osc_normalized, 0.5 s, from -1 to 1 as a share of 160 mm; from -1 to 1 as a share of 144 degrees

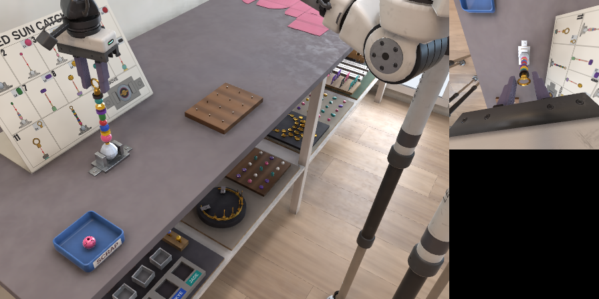R 824 -3 217, 0 0 -100, 98 -21 0, 34. Camera 448 711 696, 10 -75 -65, -99 -16 3

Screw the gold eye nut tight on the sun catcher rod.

[0.001, -0.001, 0.002, 0.003, 0.002, 0.380, 1.00]
